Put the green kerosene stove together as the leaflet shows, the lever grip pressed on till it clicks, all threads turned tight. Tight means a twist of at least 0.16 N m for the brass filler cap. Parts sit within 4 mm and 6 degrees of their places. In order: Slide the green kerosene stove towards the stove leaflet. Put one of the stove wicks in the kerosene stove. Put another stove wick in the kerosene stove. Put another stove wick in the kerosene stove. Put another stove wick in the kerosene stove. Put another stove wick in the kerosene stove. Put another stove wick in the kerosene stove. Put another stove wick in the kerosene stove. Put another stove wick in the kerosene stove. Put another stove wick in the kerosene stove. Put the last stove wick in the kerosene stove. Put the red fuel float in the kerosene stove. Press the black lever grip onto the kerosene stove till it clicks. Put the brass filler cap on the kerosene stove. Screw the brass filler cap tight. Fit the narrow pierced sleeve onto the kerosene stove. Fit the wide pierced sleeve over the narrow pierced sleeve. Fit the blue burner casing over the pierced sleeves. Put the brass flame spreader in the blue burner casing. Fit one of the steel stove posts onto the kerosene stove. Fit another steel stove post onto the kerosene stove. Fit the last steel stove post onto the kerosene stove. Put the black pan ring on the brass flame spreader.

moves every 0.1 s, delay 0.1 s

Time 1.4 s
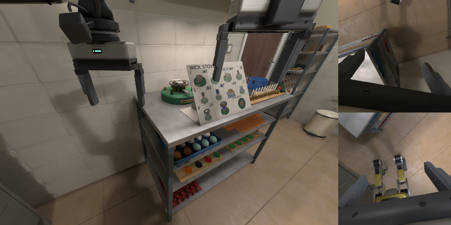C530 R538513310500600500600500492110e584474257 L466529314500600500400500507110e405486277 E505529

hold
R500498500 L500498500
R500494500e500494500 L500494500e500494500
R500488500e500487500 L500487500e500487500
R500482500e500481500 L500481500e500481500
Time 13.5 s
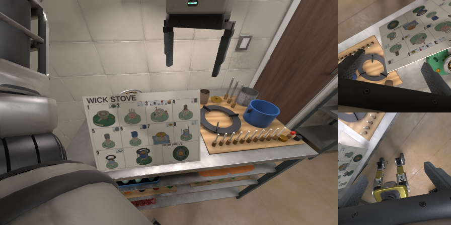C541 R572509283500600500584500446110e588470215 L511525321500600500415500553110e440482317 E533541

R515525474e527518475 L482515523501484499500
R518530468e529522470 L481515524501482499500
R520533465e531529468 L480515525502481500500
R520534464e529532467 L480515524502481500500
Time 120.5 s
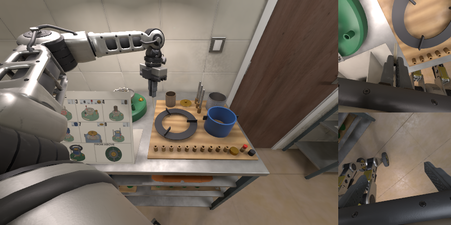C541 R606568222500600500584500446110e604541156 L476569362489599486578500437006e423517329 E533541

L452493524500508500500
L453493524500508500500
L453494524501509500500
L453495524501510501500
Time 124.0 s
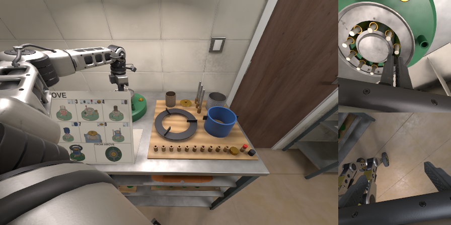C541 R606568222500600500584500446110e604541156 L432586384486599491560501420006e410525323 E533541

L500500500
hold
L500500500500500500511
hold
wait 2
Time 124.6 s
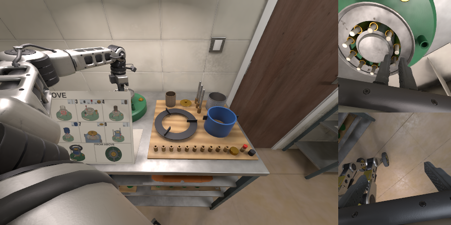C541 R606568222500600500584500446110e604541156 L432586384486599491560501420017e410525323 E533541

L500494500
L500482500
L509474496500500499500
L525474489501500498500
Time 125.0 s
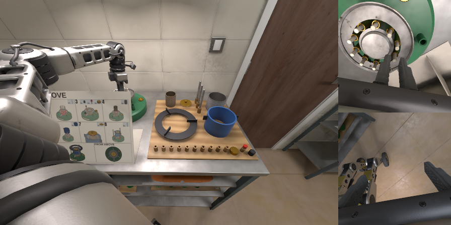C541 R606568222500600500584500446110e604541156 L432581383487599491560501420017e410524323 E533541

L539483483502501497500
L546494480503502496500
L549502478503502496500
L551506478503502495500e505497503
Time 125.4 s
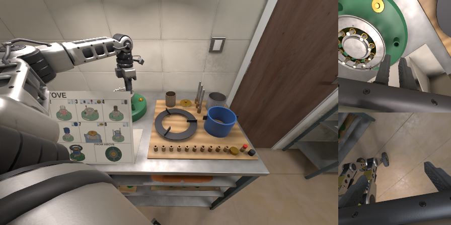C541 R606568222500600500584500446110e604541156 L449575376491599495559501419017e409523322 E533541

L551507478502502495515e510494506
L551506478502501496500
L551506478503501496500
L550507478503502495500
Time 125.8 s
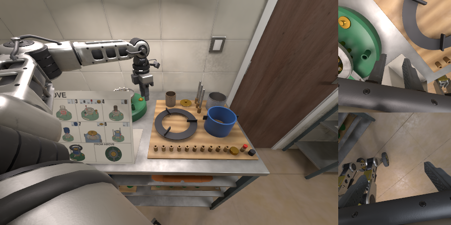C541 R606567222500600500584500446110e604541156 L471578367497600499557501418032e413521324 E533541

L550506479502502495500
L550506479502502495500
L551506478503502495500
L551506478503502496500
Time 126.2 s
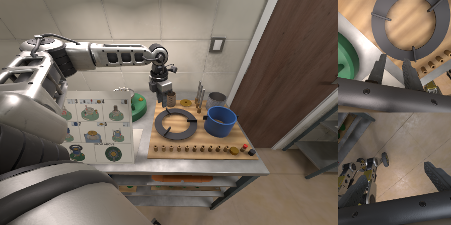C541 R606567222500600500584500446110e604541156 L492580358503600503555501416032e422521329 E533541

L550506478502502496500e534495511
L550506478502502495500
L550506479503501495500
L550506478503501495500
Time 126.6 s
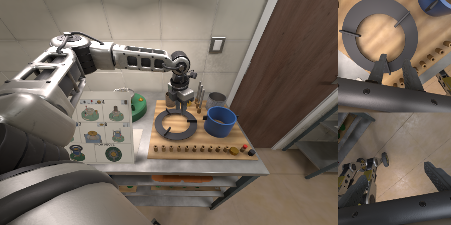C541 R606568222500600500584500446110e604541156 L514583348510599507552501415032e436520334 E533541

L550506478502502495500
L550505478502502495500
L550506478502502496500e545498499
L551505478503502495500e543500497
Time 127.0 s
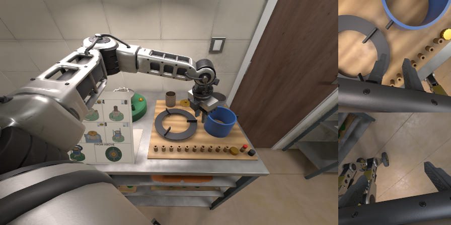C541 R606568222500600500584500446110e604541156 L535586339516598510550500414032e453521336 E533541

L551505478503502495500e544503494
L550506478502501495500
L550507479502501495500
L550506479503502495500
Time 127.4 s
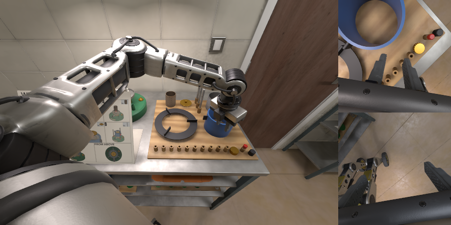C541 R606568222500600500584500446110e604541156 L560589328524596513548500412032e476522332 E533541

L548510478503502495500
L545517480502502495500
L535523485501501496500
L521526491501501498500
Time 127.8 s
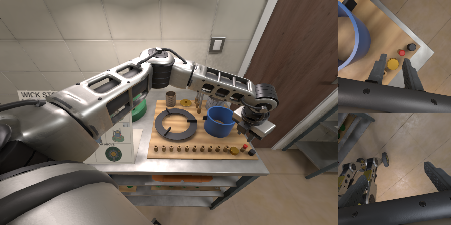C541 R606568222500600500584500446110e604541156 L577594321529594515546500411032e489526327 E533541

L509521496
L503511499
hold
hold
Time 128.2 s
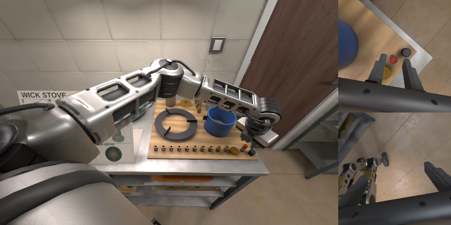C541 R606568222500600500584500446110e604541156 L581601319531594516546500411032e495531323 E533541

L499507500
L499514500
L499516500
L500513500
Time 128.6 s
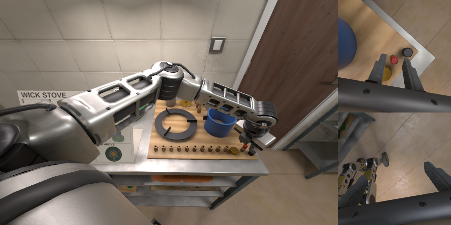C541 R606568222500600500584500446110e604541156 L581605319531594516546500411032e495533323 E533541

L500508500
hold
hold
L500500500500500500480
hold
